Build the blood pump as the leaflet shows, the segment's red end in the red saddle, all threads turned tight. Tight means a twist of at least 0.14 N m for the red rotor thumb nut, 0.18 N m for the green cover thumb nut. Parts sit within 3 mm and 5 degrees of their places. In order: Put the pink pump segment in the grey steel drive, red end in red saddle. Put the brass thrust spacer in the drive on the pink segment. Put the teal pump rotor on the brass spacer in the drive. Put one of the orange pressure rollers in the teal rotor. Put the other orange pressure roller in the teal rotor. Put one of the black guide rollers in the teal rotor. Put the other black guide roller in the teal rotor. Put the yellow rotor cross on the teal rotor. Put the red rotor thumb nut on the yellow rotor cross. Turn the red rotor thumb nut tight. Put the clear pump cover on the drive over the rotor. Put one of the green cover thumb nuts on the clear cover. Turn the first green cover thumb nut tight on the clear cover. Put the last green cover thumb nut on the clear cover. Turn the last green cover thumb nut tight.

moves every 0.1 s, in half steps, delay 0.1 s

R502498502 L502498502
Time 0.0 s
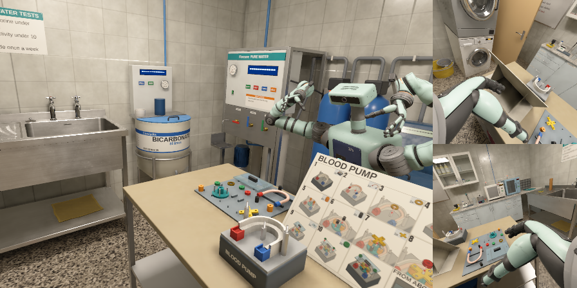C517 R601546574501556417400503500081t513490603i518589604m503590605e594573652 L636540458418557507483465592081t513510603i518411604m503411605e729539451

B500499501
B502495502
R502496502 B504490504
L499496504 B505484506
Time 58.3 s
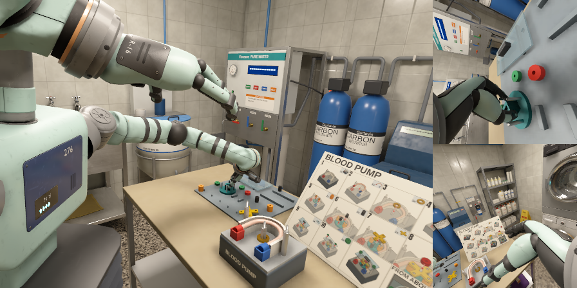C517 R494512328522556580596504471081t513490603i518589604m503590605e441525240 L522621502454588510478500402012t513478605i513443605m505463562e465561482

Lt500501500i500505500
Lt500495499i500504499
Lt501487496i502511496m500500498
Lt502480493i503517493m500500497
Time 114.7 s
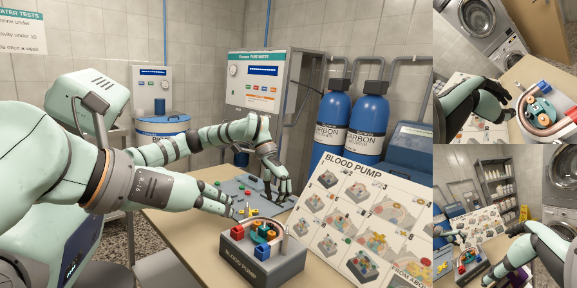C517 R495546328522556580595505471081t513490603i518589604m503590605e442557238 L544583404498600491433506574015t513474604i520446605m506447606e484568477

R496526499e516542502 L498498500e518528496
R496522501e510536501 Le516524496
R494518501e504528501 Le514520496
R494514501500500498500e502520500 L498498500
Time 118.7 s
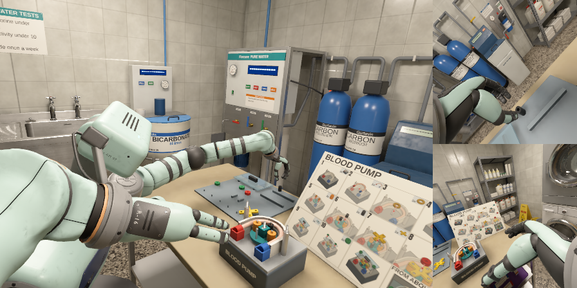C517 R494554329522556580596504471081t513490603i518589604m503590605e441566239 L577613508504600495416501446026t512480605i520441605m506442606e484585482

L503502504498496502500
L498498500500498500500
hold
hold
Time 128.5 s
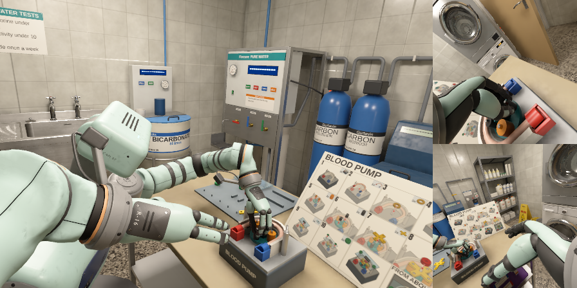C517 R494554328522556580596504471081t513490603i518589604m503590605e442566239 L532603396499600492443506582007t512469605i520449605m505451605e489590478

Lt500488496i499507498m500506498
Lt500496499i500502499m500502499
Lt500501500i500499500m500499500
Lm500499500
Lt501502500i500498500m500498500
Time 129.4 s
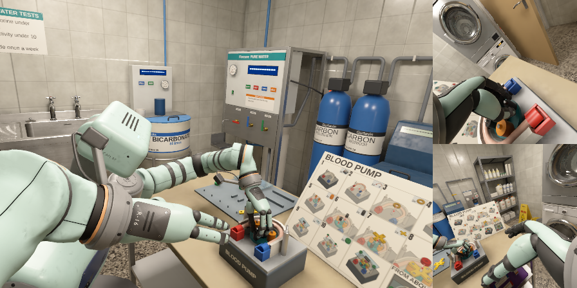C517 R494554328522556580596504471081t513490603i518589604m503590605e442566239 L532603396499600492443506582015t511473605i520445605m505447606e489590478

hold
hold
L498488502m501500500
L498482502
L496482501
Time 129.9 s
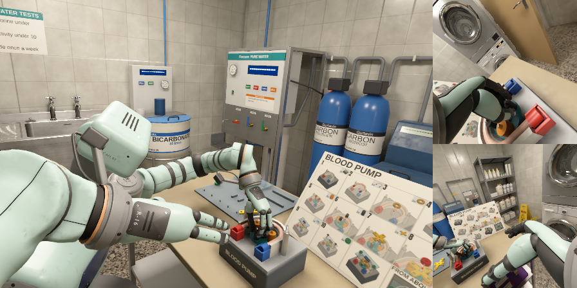C517 R494554328522556580596504471081t513490603i518589604m503590605e442566239 L532602396499600492443506582016t512475605i520446605m505446606e489589478

L498484500
hold
L498494500
hold
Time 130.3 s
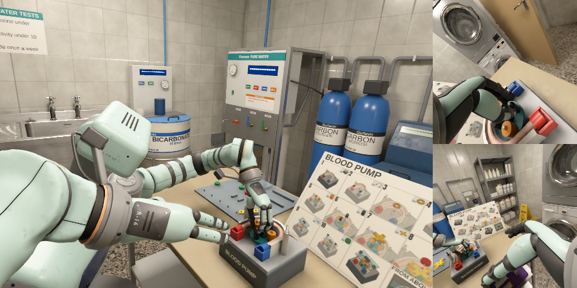C517 R494554328522556580596504471081t513490603i518589604m503590605e442566239 L532600396499600492443506582016t512475605i520446605m506446606e489588478

hold
R496496501
R494488501500500498500e492490501 L496486501e496488501
R492472499e482472500 L494470501e490468499
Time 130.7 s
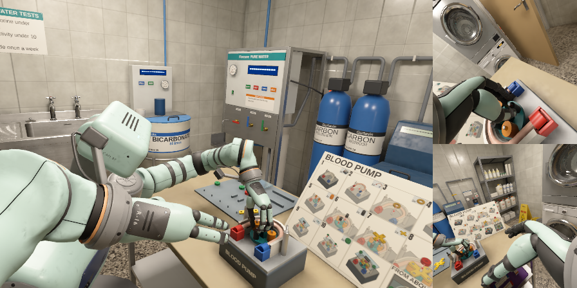C517 R494554328522556580596504471081t513490603i518589604m503590605e441566239 L532600396499600492443506582016t512475605i520446605m506446606e489588478

R490456499e488460500 L492454501500500498500e484452498
R490448501500500498500e520464499 L492446501e483446496
R494448501e530468500 L496448501e487448494
R500456500e512464500 L500458500e489456493
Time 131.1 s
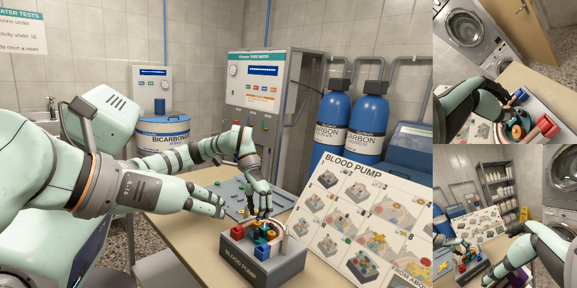C517 R492542328523556580596502471081t513490603i518589604m503590605e442556239 L531588396500600492443507582016t512475605i520446605m506446606e485574477

R502462500e500460500 L502462500e489460493
R500460500e492458499 L500460500e487458494
R496460501e490456499 L496458501e487456494
R496458501e496458501 L496458503e487458494
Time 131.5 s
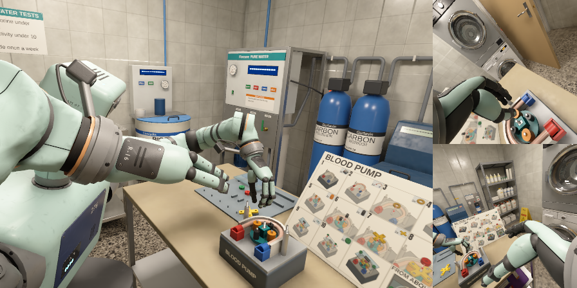C517 R492534328523556580596502471081t513490603i518589604m503590605e440547239 L531579396500600492443507582016t512475605i520446605m506446606e482564476

R500458502e498458500 L500458502e489456491
R502458502e498458502 L502460500e491456491
R502462500e498462502 L500464500e491462493
R502466500500500502500e498464500 L500466500e491464493
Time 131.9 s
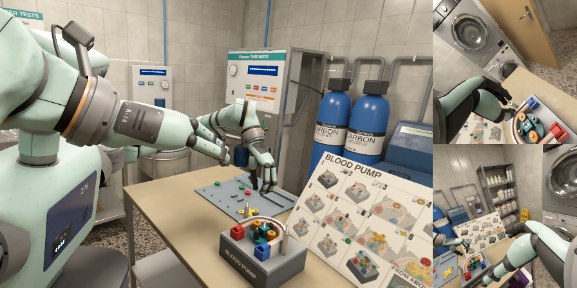C517 R493526328523556580596502471081t513490603i518589604m503590605e439539239 L531571396500600492443507582016t512475605i520446605m506446606e480556475

R502470500e494464499 L500472500e491466493
R502482500e492472499 L500484502500500500500e493478495
L500496502
R500500500
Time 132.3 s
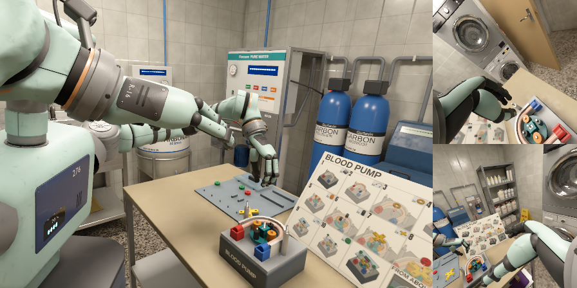C517 R493521328522556580596503471081t513490603i518589604m503590605e437532239 L532567396500600492443507582016t512475605i520446605m506446606e478549474

hold
L498494500500500500500
R494494501500500500500
Lt500501500i500499500
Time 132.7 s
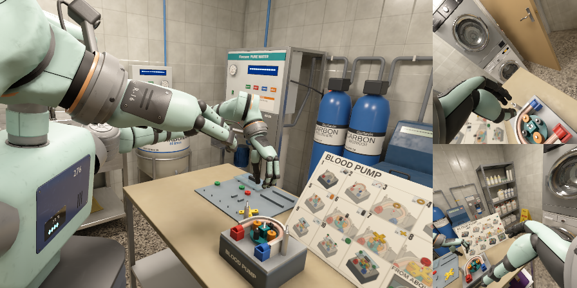C517 R494522328522556580596504471081t513490603i518589604m503590605e437532239 L532568396499600492443506582016t512475605i520446605m506446606e478549474

Lt500507501i500492502m499505496
Lt500518502i498480502m499515483
Lt500529500i495472500m499516470
Lt500529497i495474497m499511465
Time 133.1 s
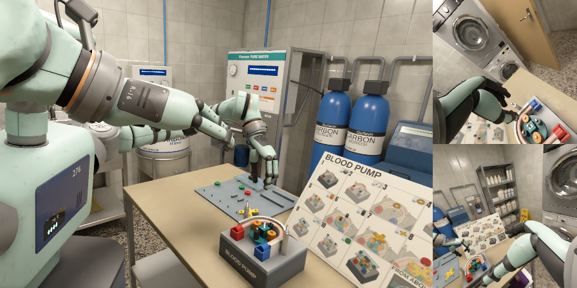C517 R494522328522556580596504471081t513490603i518589604m503590605e437532239 L532568396499600492443506582035t512491607i519428608m504460589e478549474

Li497483496m500503475
Li498492498m501500491
Li497497499m501500496
Lm501500497
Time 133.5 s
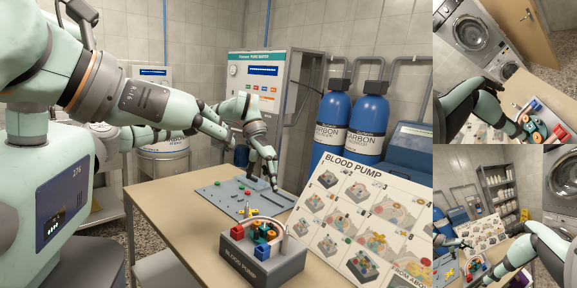C517 R494521328522556580596504471081t513490603i518589604m503590605e437532239 L532567396499600492443506582060t512510603i514412604m505463565e478549474

R498496500 L498496500
L499498508500498498500t501492500i500504501
L499502524497498494500t501488497i500508500
L498508547496498488500t500485491i500512493
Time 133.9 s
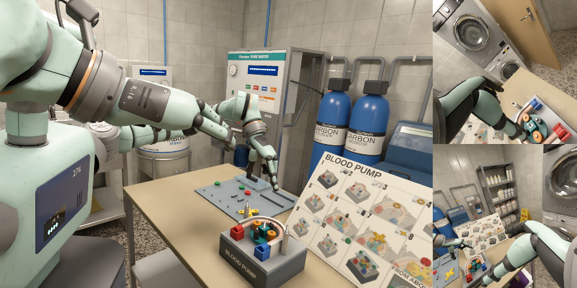C517 R494521328522556580596504471081t513490603i518589604m503590605e437532239 L532568398501600491443508581051t513503603i513416606m505463562e476550476

L498516573493494481500t500487488i500511490
L498520593493492475500t500489490i500510487
L499524601493494475500t500496495i500508492
L499530599493494475500t500498498i500503496
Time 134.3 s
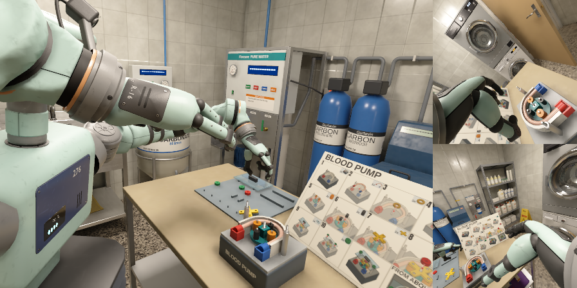C517 R494521328522556580596503471081t513490603i518589604m503590605e437532239 L533573417519597486442523578029t513489591i513432593m505463562e461555489

L500542593493492477500t500498499i500503499
L501556587495490478500
L500568577496490482500
L499576569499490490500
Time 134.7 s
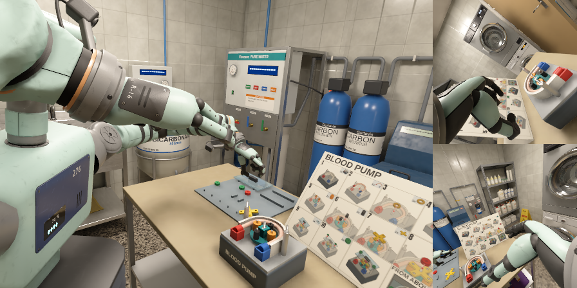C517 R494521328522556580596504471081t513490603i518589604m503590605e438532239 L534585436536592483441536573026t513487591i513434592m505463562e444560498

L501580564504490499500
L502582560507490509500
L503582556513492520500
L503578550516492526500
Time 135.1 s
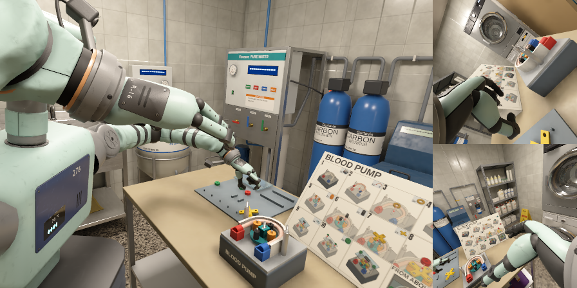C517 R494521329522556580596503471081t513490603i518589604m503590605e438532239 L535604450531595490435528570026t513487591i513435592m505463562e440566499

L502568542514492526500
L503554534513494522500
L501536524510496515500
L498518512505498507500
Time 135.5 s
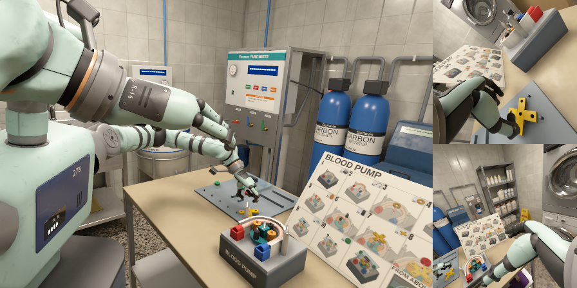C517 R494521328522556580596504471081t513490603i518589604m503590605e438532239 L535617458515599500428511569026t513487591i513435592m505463562e444569497

L497504504
hold
hold
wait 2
L500496498
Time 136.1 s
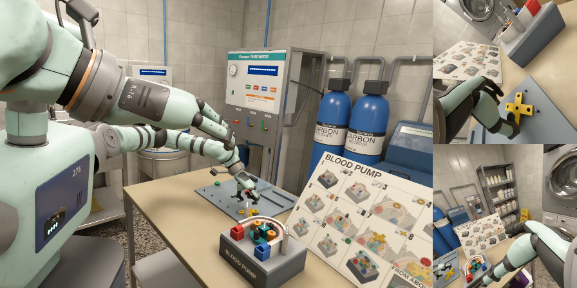C517 R494521328522556580596504471081t513490603i518589604m503590605e438532239 L535618459514599501428510569026t513487591i513435592m505463562e444569497

hold
L498496498
hold
hold
L500512498
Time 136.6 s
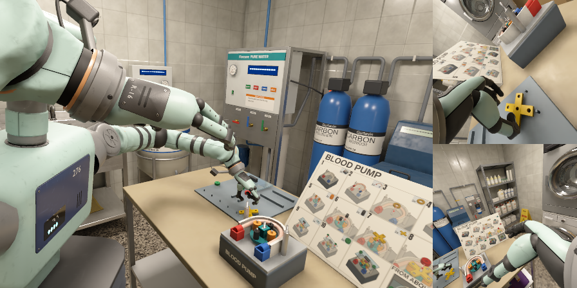C517 R494521328522556580596503471081t513490603i518589604m503590605e438532239 L535618459514599501428510569026t513487591i513435592m505463562e444569497

L504528497
L504532499
L504530499
L502524500500500500500
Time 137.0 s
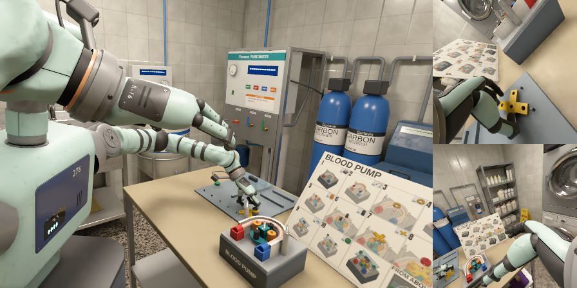C517 R494521328522556580596504471081t513490603i518589604m503590605e438532239 L537625459514599500428510569026t513487591i513435592m505463562e446574495

L500518500
L498508500
L498500498
hold
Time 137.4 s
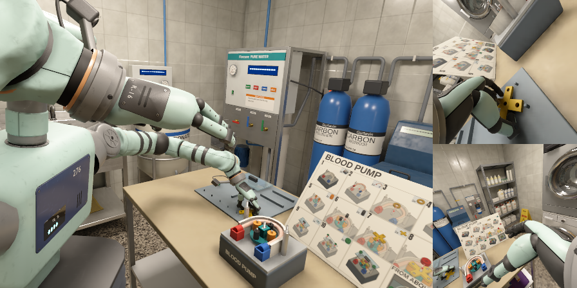C517 R494521328522556580596503471081t513490603i518589604m503590605e438532239 L537628459514599500428510569026t513487591i513435592m505463562e446576495

hold
Lt500498500i500503500
Lt501496500i501505500
Li501505500
Li501505500
Lt500498500i501505500
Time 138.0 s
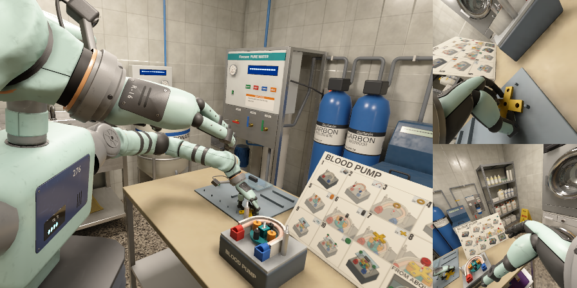C517 R494521328522556580596503471081t513490603i518589604m503590605e438532239 L537628459514599500428510569020t514484591i514439592m505463562e446576495

Lt500498500i501505500
Lt500499500i500501500
Lt500499499i500503498m500500499
Lt500496499i500505498m500500497
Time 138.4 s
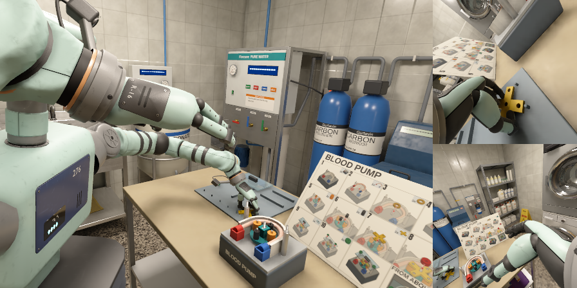C517 R494521328522556580596503471081t513490603i518589604m503590605e438532239 L537628459514599500428510569018t514483591i514442592m505463562e446576495

Li501506498
Lt500497499i501504498m500500497
Lt500499499i501503499m500500497
Li500503499
